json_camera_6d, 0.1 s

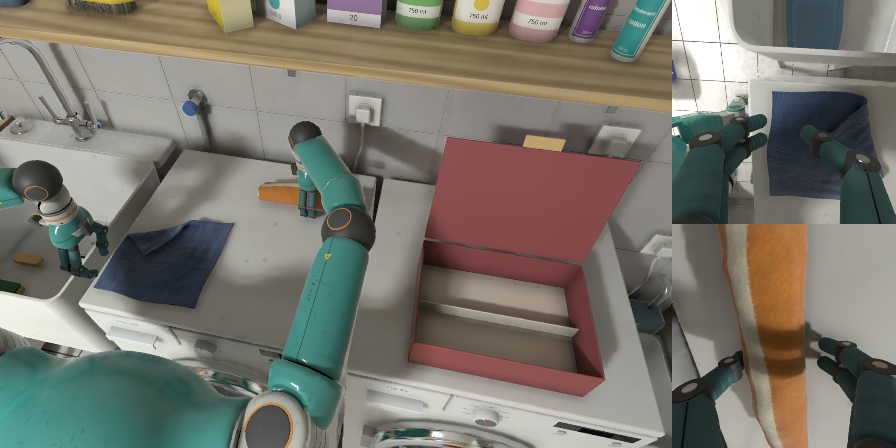R -58 -66 1115, 4 52 85, -23 83 -50, 75, tips 0 -47 146, 12 45 146, -12 45 147. L -521 79 909, -1 66 75, 21 -74 64, 36, tips 0 27 146, 12 -26 147, -12 -26 147. Base. Camera 835, 0 -65 -76
{"right": {"position": [-0.058, -0.066, 1.115], "rotation": [0.973, 0.176, -0.152, -0.229, 0.835, -0.501], "gripper": 0.075, "thumb": [0.000, -0.047, 0.146], "index": [0.012, 0.045, 0.146], "middle": [-0.012, 0.045, 0.147]}, "left": {"position": [-0.521, 0.079, 0.909], "rotation": [-0.978, -0.161, 0.132, 0.208, -0.736, 0.644], "gripper": 0.036, "thumb": [0.000, 0.027, 0.146], "index": [0.012, -0.026, 0.147], "middle": [-0.012, -0.026, 0.147]}, "base": [0.000, 0.000, 0.000]}

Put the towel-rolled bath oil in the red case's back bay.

{"right": {"position": [-0.058, -0.066, 1.116], "rotation": [0.973, 0.176, -0.152, -0.229, 0.835, -0.500], "gripper": 0.070, "thumb": [0.000, -0.043, 0.146], "index": [0.012, 0.041, 0.146], "middle": [-0.012, 0.041, 0.147]}, "left": {"position": [-0.521, 0.079, 0.909], "rotation": [-0.978, -0.161, 0.132, 0.208, -0.736, 0.644], "gripper": 0.036, "thumb": [0.000, 0.027, 0.146], "index": [0.012, -0.027, 0.146], "middle": [-0.012, -0.026, 0.147]}, "base": [0.000, 0.000, 0.000]}
